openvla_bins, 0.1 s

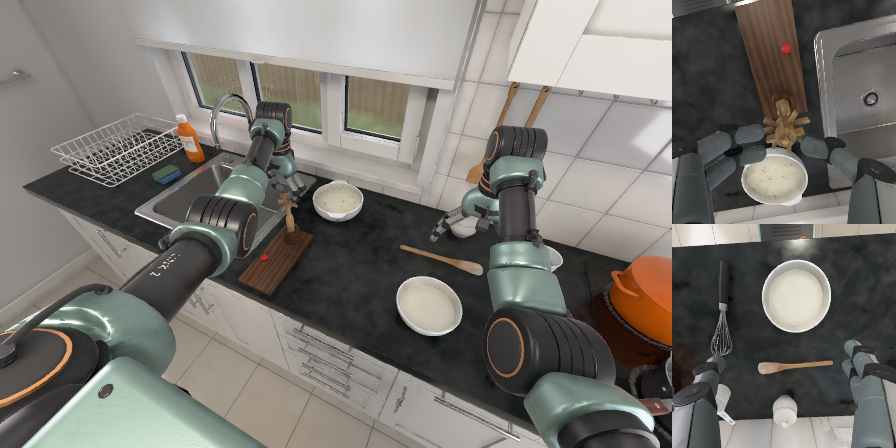R 298 43 628, 0 72 69, -90 -30 31, 126, tips 0 -75 146, 12 74 147, -12 74 147. L -146 -86 824, 0 70 71, -76 -46 45, 33, tips 0 25 130, 12 -27 130, -12 -25 130. Base. Head 26 44. Camera 712, 0 -72 -69

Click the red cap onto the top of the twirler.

128 128 128 128 128 128 255 128 128 128 128 128 128 128 128 128 124 130 123 134 128 128 60 128 129 128 128 128 128 128 128 128 128 128 128 128 128
